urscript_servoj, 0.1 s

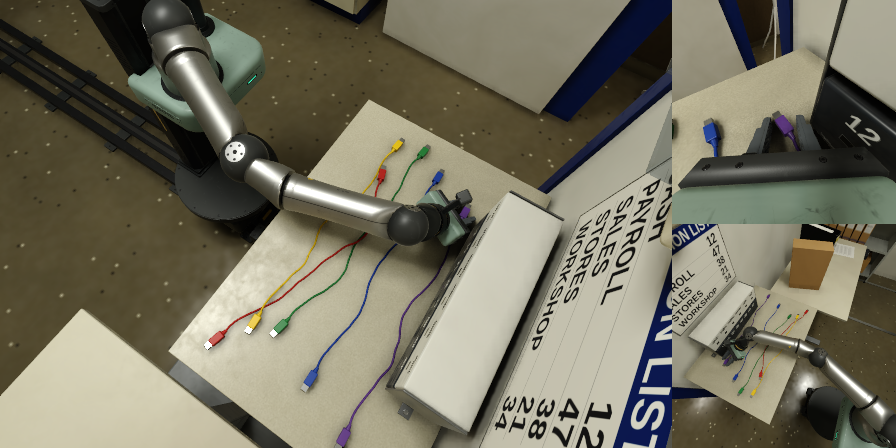R joints 32 98 108 47 116 -62 -57, 826 38 795, 40 72 -57, 88 -48 0, 34. Torso joints 383. Base. Camera 758 -433 1569, -19 34 -92, 83 55 3
servoj([0.5526, 1.7152, 1.8780, 0.8188, 2.0296, -1.0763, -1.0032])
rq_move(175)
set_torso([0.383])
set_base([0.000, 0.000, 0.0000])

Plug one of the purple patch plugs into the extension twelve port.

rq_move(249)
